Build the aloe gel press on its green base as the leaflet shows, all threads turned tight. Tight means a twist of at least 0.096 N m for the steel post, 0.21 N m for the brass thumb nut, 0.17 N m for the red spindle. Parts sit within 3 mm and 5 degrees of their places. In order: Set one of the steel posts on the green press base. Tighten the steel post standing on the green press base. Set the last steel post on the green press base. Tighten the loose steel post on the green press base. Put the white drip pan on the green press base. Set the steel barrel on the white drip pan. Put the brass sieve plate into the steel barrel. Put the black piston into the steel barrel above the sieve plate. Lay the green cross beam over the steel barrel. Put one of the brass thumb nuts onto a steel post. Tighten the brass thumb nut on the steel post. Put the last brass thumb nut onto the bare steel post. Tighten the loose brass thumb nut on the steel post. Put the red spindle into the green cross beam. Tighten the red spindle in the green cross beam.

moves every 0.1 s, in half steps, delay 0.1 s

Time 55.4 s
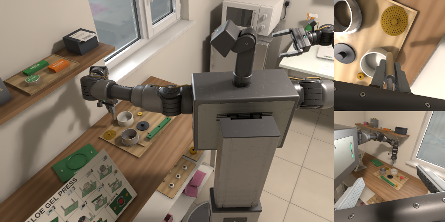C542 R615651522401515497491462592110e711683479 L397759537506600504408504538017e405668479

L427508398494430496500
L428506400495430498500
L429506402496430499500
L428506400496430499500
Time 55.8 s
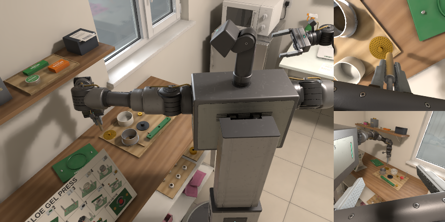C542 R615651522401515497491462592110e711683479 L379761513507600504402508480017e400667459

L429508395494428500500
L427508396494428500500
L427508398494428502500
L430506399494430502500
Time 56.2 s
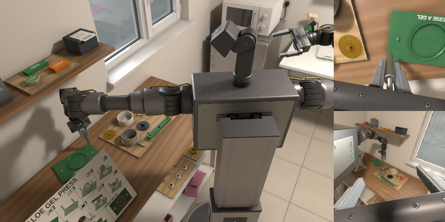C542 R615651522401515497491462592110e711683479 L363763491505600503427506432017e399666450

L430506399494430502500
L427508398495428504500
L428508400495430504500
L435506408495438504500
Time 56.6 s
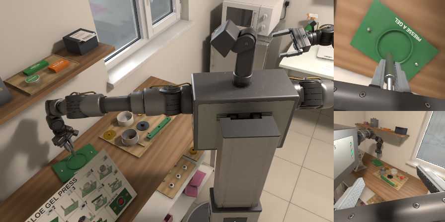C542 R615651522401515497491462592110e711683479 L349764473503600502465503406017e399666448

L445508426498448505500
L465514453498466505500
L486518477499484503500
L497514492
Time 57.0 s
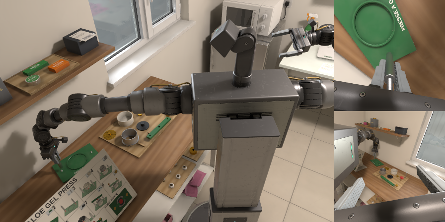C542 R615651522401515497491462592110e711683479 L337767457500600500502500400017e399669450

hold
hold
hold
L498504501
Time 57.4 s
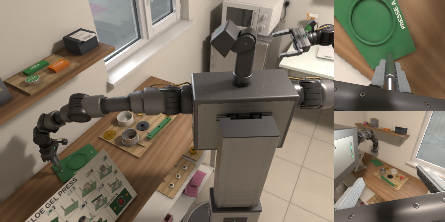C542 R615651522401515497491462592110e711683479 L337769456499600500504500400017e399670450

L496512501499500498500
L498516501
L500514500500508500500
L502506499502548499500
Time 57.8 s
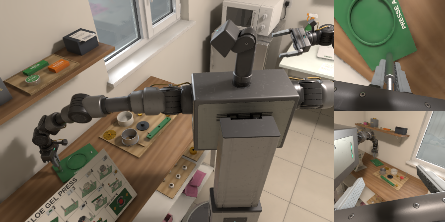C542 R615651522401515497491462592110e711683479 L336771456500600499504499400017e399672452

L502502499500594500500
L502502499500616500500
L502502499500620500500
L502502499500622500500
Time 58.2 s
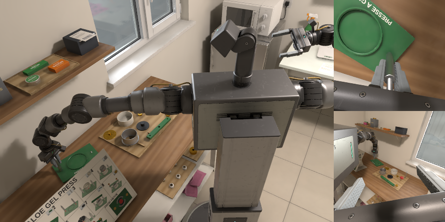C542 R615651522401515497491462592110e711683479 L336772456500600500450500413017e399673452

L501502497500620500500
L503502497500620500500
L501502497500620500500
L501502497500620500500
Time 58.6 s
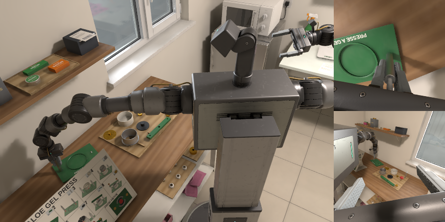C542 R615651522401515497491462592110e711683479 L337772456500600500400500496017e399672451

L501502496500620500500
L501502496499620498500
L501502496500620500500
L499502496500622500500
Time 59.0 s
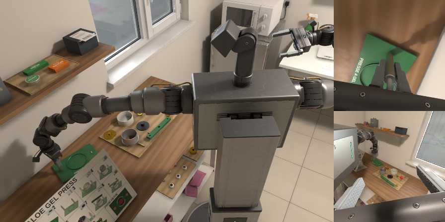C542 R616651522401515497491462592110e711683479 L337772456500600500425500566017e399672451

L499502496499622498500
L499502496500618500500
L499502496500620500500
L497502497500620500500
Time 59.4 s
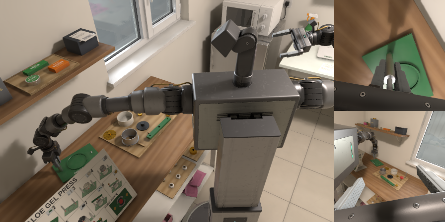C542 R616651522401515497491462592110e711683479 L337772456500600500505500600017e399672451

L497502497500620500500
L497502497500622500500
L497502497500622500500
L497502499500622500500
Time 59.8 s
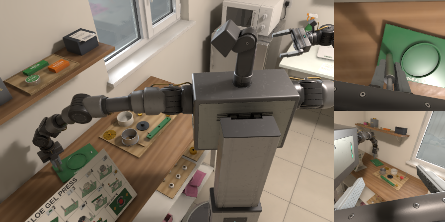C542 R616651522401515497491462592110e711683479 L337772456500600500586500550017e399672451

L497502499500620500500
L497502499500620500500
L498502501500620500500
L500502500500622500500
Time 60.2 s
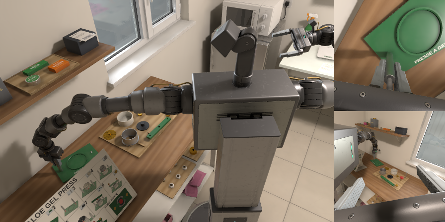C542 R616651522401515497491462592110e711683479 L337772456500600500597500476017e399673451

L500502500500614500500
L500502500500572500500
hold
hold
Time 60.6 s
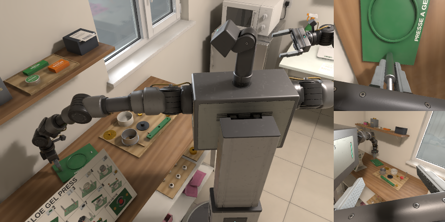C542 R615651522401515497491462592110e711683479 L336772456500600500555500416017e399672452

hold
L500502500500500500513
hold
hold
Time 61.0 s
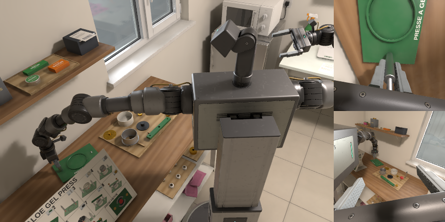C542 R615651522401515497491462592110e711683479 L336772456500600500553500415030e399673452

hold
L502500499500474500500
L502500499500426500500
L500498500500392500500
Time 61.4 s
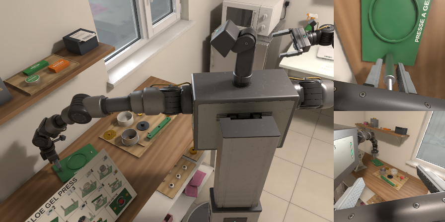C542 R615651522401515497491462592110e711683479 L337772456500600500565500424030e399673452

L500498500500380500500
L499500498500378500500
L499500498500378500500
L502500499500378500500
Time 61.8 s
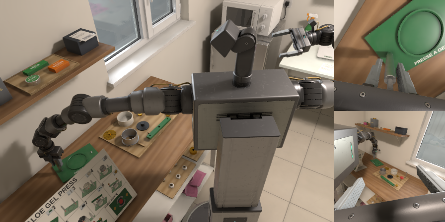C542 R615651522401515497491462592110e711683479 L336772456500600500600500502030e399673451

L502498499500380500500
L500498500500380500500
L498498501498378501500
L500500500497378499500
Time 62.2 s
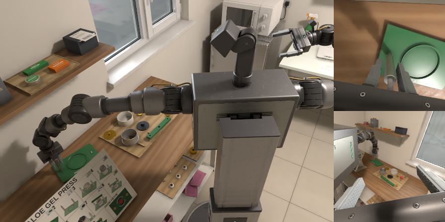C542 R615651522401515497491462592110e711683479 L337772456500600500561500579030e399672451

L500500500500378500500
L500500500500378500500
L500500500500380500500
L502500499500378500500
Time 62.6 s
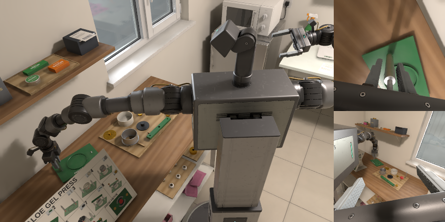C542 R615651522401515497491462592110e711683479 L337772456500600500476500597030e399673451

L500498500500380500500
L500498500500378500500
L500500500498378501500
L500500500498378501500
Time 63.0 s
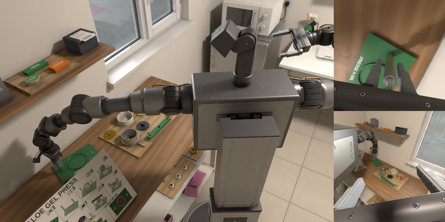C542 R615651522401515497491462592110e711683479 L337772456500600500409500542030e399673451

L500500500500378500500
L500500500500378500500
L500498500500378500500
L500500500500406500470
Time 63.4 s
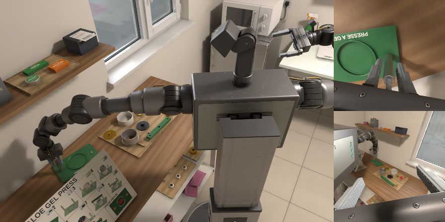C542 R615651522401515497491462592110e711683479 L337772456500600500411500455030e400673451

L499500498500454500500
hold
hold
L499498498
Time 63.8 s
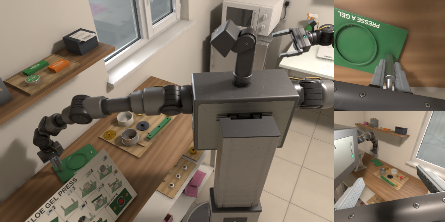C542 R615651522401515497491462592110e711683479 L337772456500600500430500429017e400674451

hold
L499498498500528500500
L499498498500574500500
L499498498500608500500
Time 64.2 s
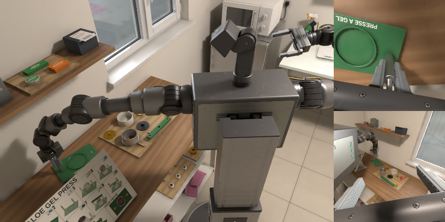C542 R615651522401515497491462592110e711683479 L337772456500600500420500440017e400673451

L499498498500620500500
L499498498500620500500
L499498498500622500500
L499498498500622500500
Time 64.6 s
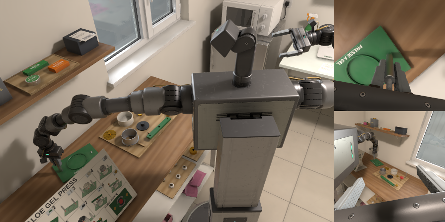C542 R615651522401515497491462592110e711683479 L337772456500600500403500524017e400673451

L499498498502620499500
L499498498502622499500
L499498498500622500500
L499498498500622500500
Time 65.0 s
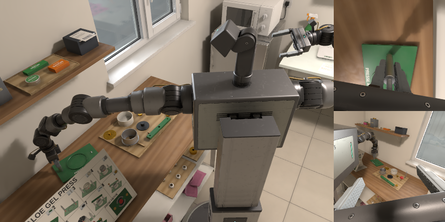C542 R615651522401515497491462592110e711683479 L337772456500600500469500595017e400673451

L501498497500620500500
L501498497499620498500
L501498497499622498500
L501498497499622498500
